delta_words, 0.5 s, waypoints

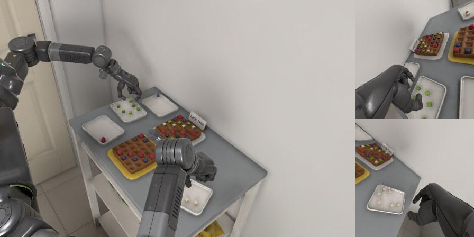R 87 653 516, 0 100 0, 74 0 67, 12, tips 15 27 125, 15 66 126, 6 44 74, -10 40 66, -22 39 60. L -169 736 1021, 0 100 1, -100 0 -4, 23, tips 18 -22 116, 15 -76 120, 7 -43 74, -10 -40 66, -22 -39 59. Base. Camera 827, 4 63 77, 100 -6 0

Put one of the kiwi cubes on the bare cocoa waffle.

R right 0 cw 1 close 1t500500500i500500500m500500499r500500499l501500499 L left 1 open 48t497534507i500470503m500500500r500500500l500500499 B500500500
